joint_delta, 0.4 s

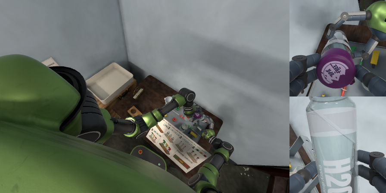R joints 26 1 71 65 -81 -53, 569 -220 233, 85 53 1, 37 -61 70, 49, tips 0 -33 145, 12 32 146, -12 32 146. L joints -29 17 88 36 -103 22, 531 -149 311, 38 -58 -72, -91 -8 -42, 42, tips 0 29 144, 12 -31 146, -12 -31 146. Torso joints 803. Base. Camera 94 32 1043, 45 26 -86, 50 -87 0

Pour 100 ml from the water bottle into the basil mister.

R501498503501500499485t500528492i500478494m500477494 L541432513791768918485t500474490i500523493m500523493
